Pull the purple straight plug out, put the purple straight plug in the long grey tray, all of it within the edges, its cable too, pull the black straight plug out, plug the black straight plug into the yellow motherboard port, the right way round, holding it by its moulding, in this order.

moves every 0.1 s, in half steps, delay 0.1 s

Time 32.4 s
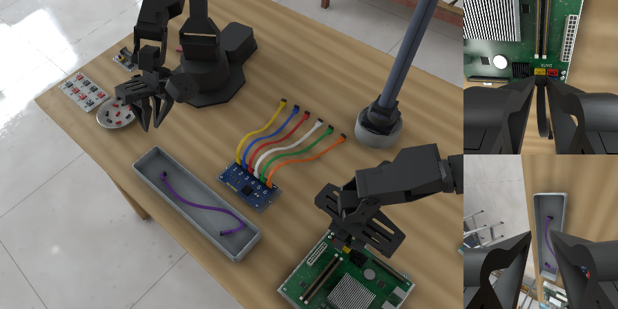C556 R441658374481589459558544569025 L538678317499600508425494566013

hold
hold
hold
L496482494500498506500
L494478493
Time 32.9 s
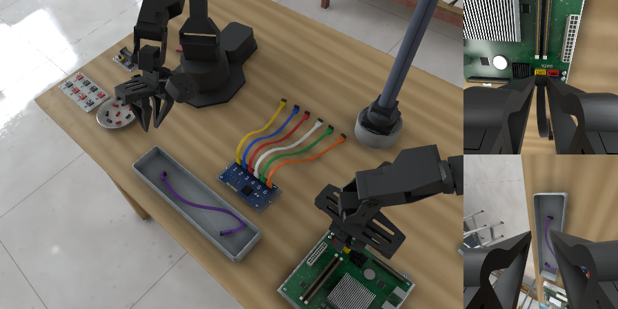C556 R441658374481589459558544569025 L538678317499600509425494566013

L496484494
L496490492499498504500
L496494492
L498496493
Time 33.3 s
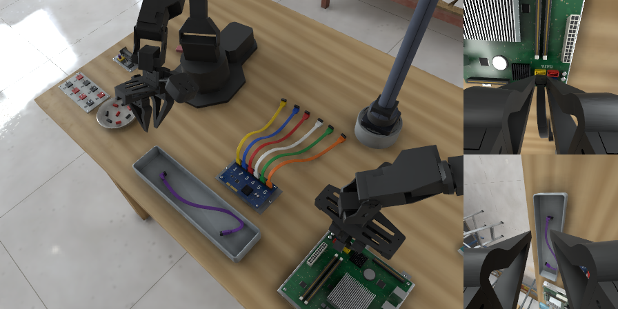C556 R441658374481589459558544569025 L538679317499600508425494566013

L498500493
R496482492 L500502494499498502500
L498500493
hold
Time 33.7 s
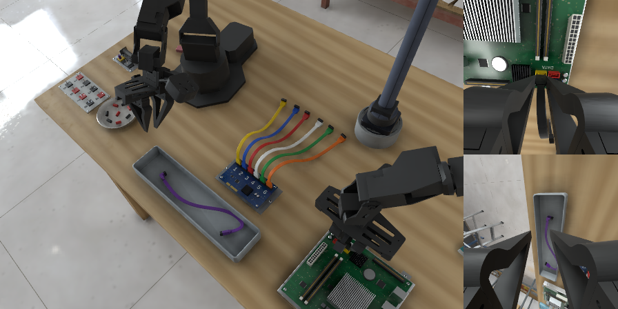C556 R441658374481589459558544569025 L538680317499600508425494566013

hold
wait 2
L502506494501498498500
L506514496501498496500
L510526495500498494500
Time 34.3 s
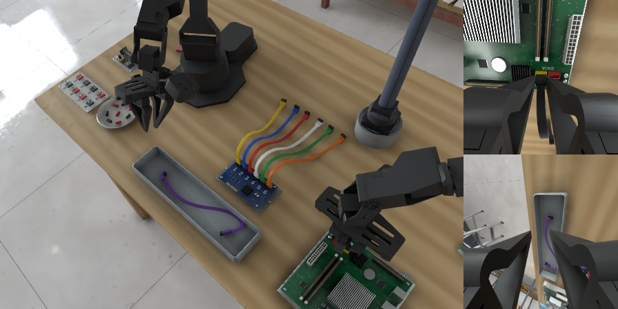C556 R441658374481589459558544569025 L538680317498600508425494566013

L513534494501498492500
L515538495
hold
L515534495
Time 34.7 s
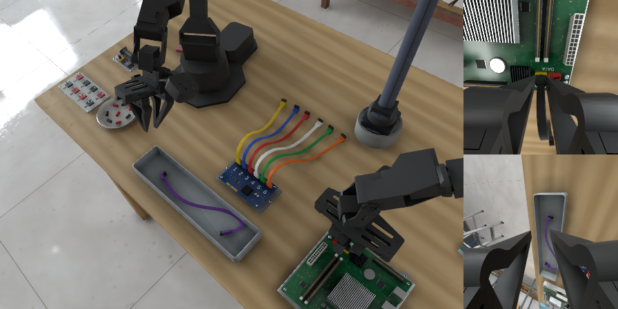C556 R441658374481589459558544569025 L538681317499600508425494565013

L517530495499500491500
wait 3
L506512496500500496500
L499496497500500500510
L497492497
L497492497499500502500
hold
hold
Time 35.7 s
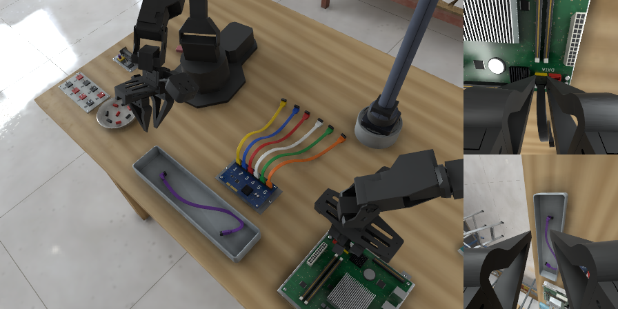C556 R441658374481589459558544569025 L538682317499600508425494565016

hold
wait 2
L490462498500500506500
L485432499500500511500
L483404500
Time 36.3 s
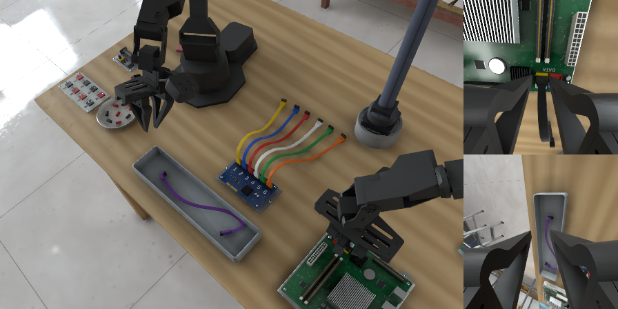C556 R441658374481589459558544569025 L538682317500600508425495565023

L481378499
L482360496501502513500
L484356490
L484364486501504509500
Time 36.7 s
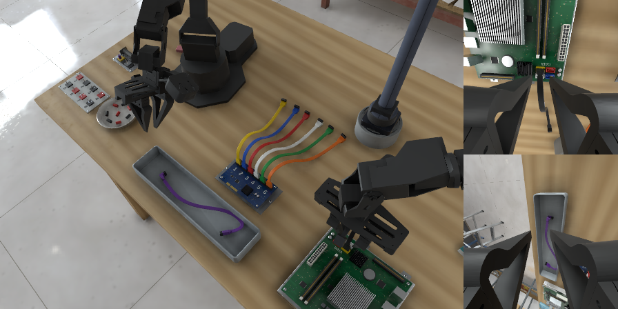C556 R441658374481589459558544569025 L537670317499600508425494566023

L485378482
L487398483500502506500
L488418487
L490440492
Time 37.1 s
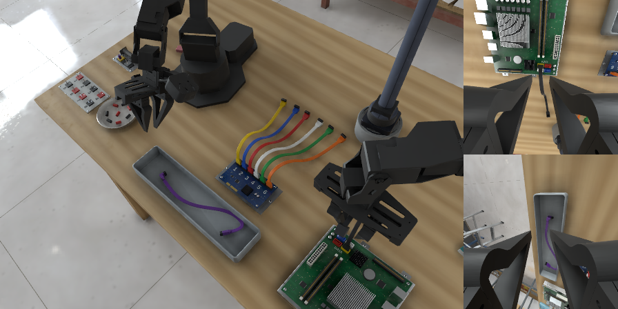C556 R441658374481589459558544569025 L536656315499600508426494567023

hold
hold
hold
hold
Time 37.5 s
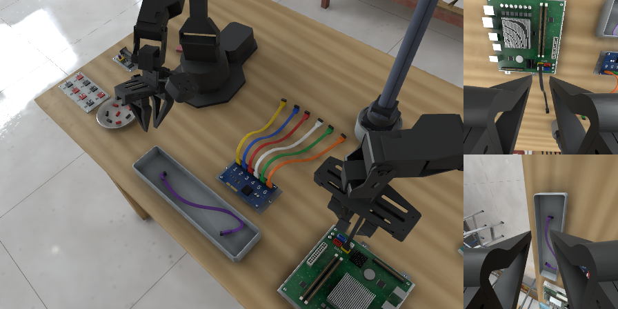C556 R441658374481589459558544569025 L535652314499600508426494567023

hold
hold
hold
hold
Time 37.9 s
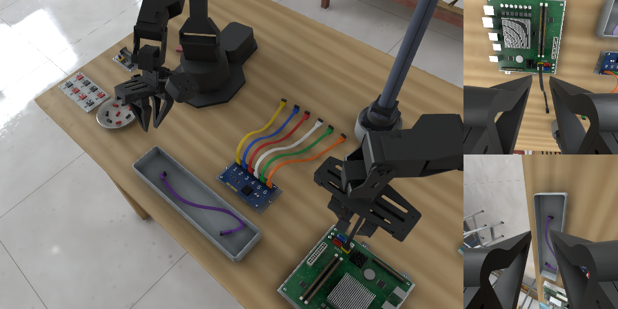C556 R441658374481589459558544569025 L535652314499600508426494567023

hold
hold
hold
hold
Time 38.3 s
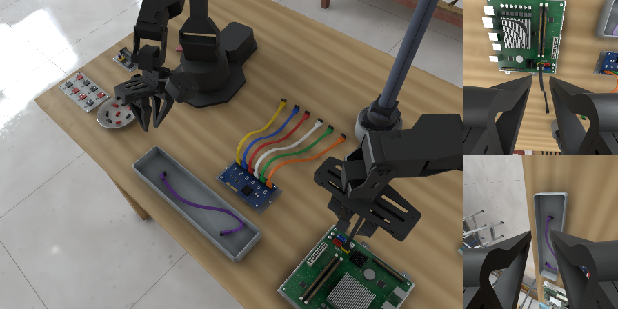C556 R441658374481589459558544569025 L535652314499600508426494567023

done
